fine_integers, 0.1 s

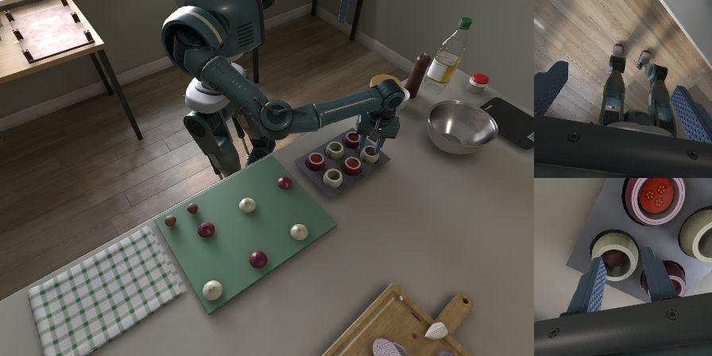R 580 -147 984, 0 0 -100, -97 -23 0, 39. L 381 164 1230, 0 0 -100, 0 -100 0, 110. Base. Camera 556 -894 1748, -23 54 -81, 92 39 0
58027,-14695,98381,24606,-19519,-41,3878,38061,16354,123017,31415,0,-7,11000,0,0,0

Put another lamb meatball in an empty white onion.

54456,-18057,99281,24775,-19304,-41,3878,38049,16309,123022,31422,0,0,11000,3,15,0
